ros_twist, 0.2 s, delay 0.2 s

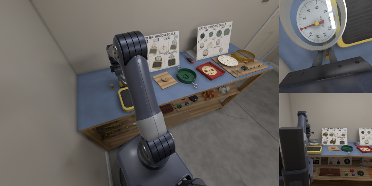R 592 -53 100, -1 0 -100, -98 18 1, 22. Base. Camera 6 115 675, 53 -31 -79, -51 -86 0

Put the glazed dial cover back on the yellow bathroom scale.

twist: {linear: {x: 0.001, y: -0.003, z: -0.003}, angular: {x: 0.00, y: 0.00, z: 0.00}}
gripper: {position: 0.010}
cmd_vel: {linear: {x: 0.000, y: 0.000}, angular: {z: 0.00}}
